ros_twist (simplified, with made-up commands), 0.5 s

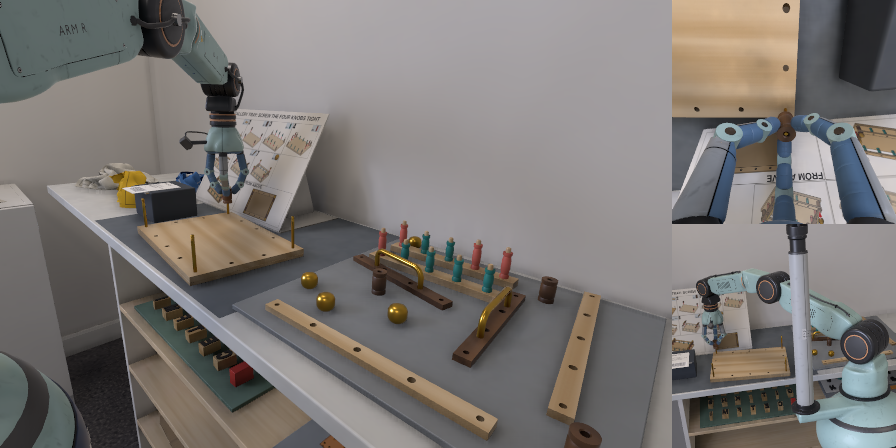R 503 466 81, 0 0 -100, 58 81 0, 16, tips 0 -14 146, 15 9 146, -15 9 146. Base. Camera 33 -362 284, 69 66 -30, 70 -71 3

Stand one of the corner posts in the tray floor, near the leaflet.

twist: {linear: {x: 0.000, y: 0.000, z: -0.056}, angular: {x: 0.00, y: 0.00, z: 0.00}}
gripper: {position: 0.002}
thumb: {thumb_x: 0.000, thumb_y: 0.000, thumb_z: 0.000}
index: {index_x: 0.000, index_y: 0.000, index_z: 0.000}
middle: {middle_x: 0.000, middle_y: 0.000, middle_z: 0.000}
cmd_vel: {linear: {x: 0.000, y: 0.000}, angular: {z: 0.000}}
